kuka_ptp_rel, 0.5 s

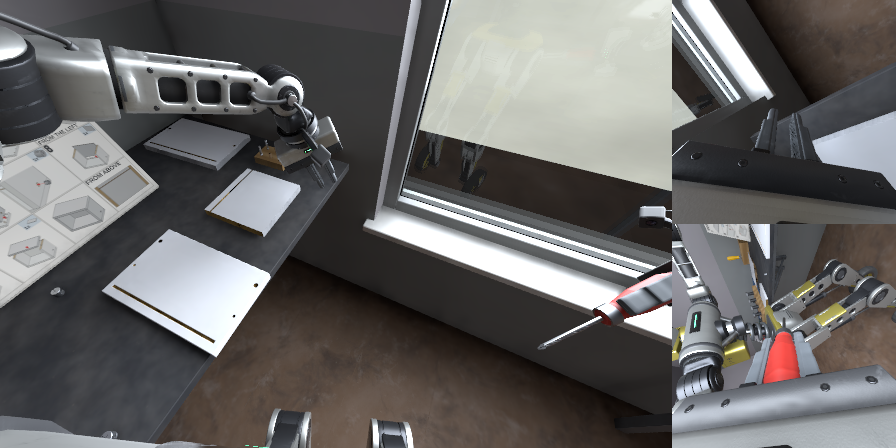R joints 93 83 -120 87 -26 98 -36, 280 -342 952, -39 85 -34, 19 -29 -94, 27. L joints 94 25 -111 78 -78 53 -111, 550 64 897, 16 -30 -94, -31 89 -34, 17. Torso joints 409. Base. Head 5 50. Camera 116 6 1277, 63 5 -77, 9 -100 0

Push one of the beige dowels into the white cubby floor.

R: PTP_REL {A1 0.10, A2 0.01, A3 0.05, A4 0.00, A5 0.02, A6 0.09, A7 0.14}
R: GRIP(16.7)
L: PTP_REL {A1 2.90, A2 1.39, A3 -12.35, A4 -4.27, A5 -28.74, A6 -13.36, A7 5.28}
SET_torso({t1 -0.9})
